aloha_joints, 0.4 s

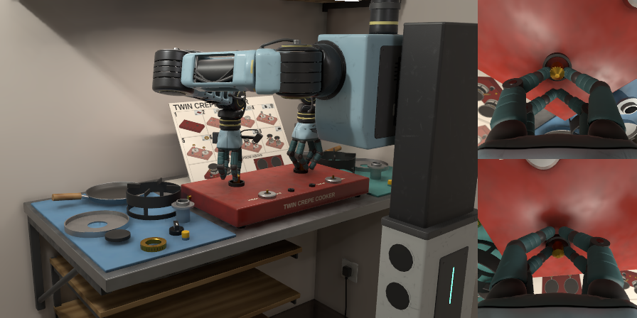R joints 43 37 -53 112 -123 105 155, 421 -145 87, 0 0 -100, 12 99 0, 4, tips 19 -11 129, 19 10 128, -19 17 131, -19 -15 130. L joints 89 35 -105 101 -94 75 -161, 455 117 86, 0 0 -100, -68 73 1, 14, tips 18 14 130, 19 -15 131, -19 -6 127, -19 5 127. Torso joints 713. Base. Camera -664 938 464, 77 -59 -23, -60 -80 1
[1.554, 0.619, -1.835, 1.764, -1.641, 1.308, -2.803, 0.12, 0.018, 0.014, 0.130, 0.019, -0.015, 0.131, -0.019, -0.006, 0.127, -0.019, 0.005, 0.127, 0.743, 0.650, -0.926, 1.956, -2.149, 1.841, 2.704, 0.04, 0.019, -0.011, 0.129, 0.019, 0.010, 0.128, -0.019, 0.017, 0.131, -0.019, -0.015, 0.130, 0.713, 0.000, 0.000, 0.000]

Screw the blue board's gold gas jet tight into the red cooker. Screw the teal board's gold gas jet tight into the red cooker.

[1.552, 0.613, -1.834, 1.756, -1.637, 1.309, -2.844, 0.00, 0.018, -0.003, 0.122, 0.019, 0.011, 0.117, -0.019, 0.010, 0.118, -0.019, -0.010, 0.118, 0.741, 0.643, -0.922, 1.950, -2.153, 1.843, 2.735, 0.00, 0.019, -0.009, 0.128, 0.019, 0.006, 0.127, -0.019, 0.005, 0.126, -0.019, -0.004, 0.126, 0.713, 0.000, 0.000, 0.000]
